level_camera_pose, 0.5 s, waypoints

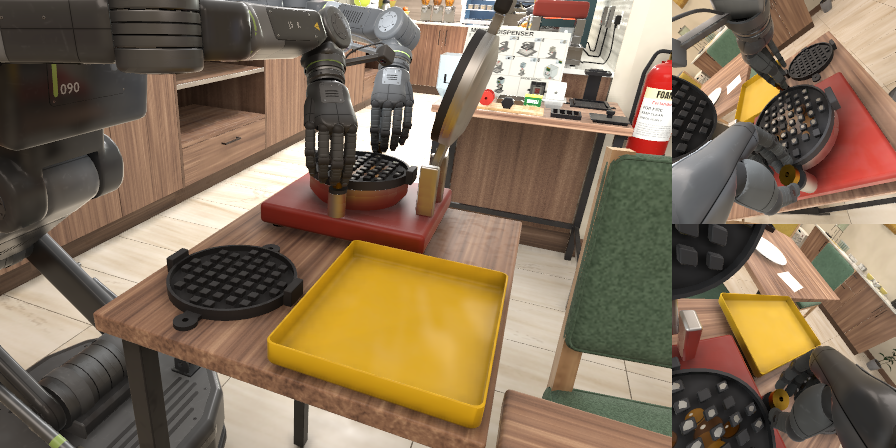R 16 250 734, 1 100 0, 18 -1 -98, 22, tips 14 27 124, 21 64 126, 4 64 125, -12 62 122, -28 64 109. L 95 250 926, 0 100 -1, 12 1 99, 21, tips 15 -28 125, 21 -65 126, 4 -63 126, -12 -63 122, -28 -65 109. Base. Camera 1116, 2 42 91, 100 -5 0
R504563433501600500518499402022t500500500i500500500m500500500r500500500l500500500 L524562482500600499512501599021t500500500i500500500m500500500r500500500l500500500 B500500500

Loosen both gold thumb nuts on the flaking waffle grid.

R504562434500600500557500418004t502520494i499487495m500497499r500498500l501498500 L524562482501600500470500595003t502471488i499517494m500506497r500503500l500502500
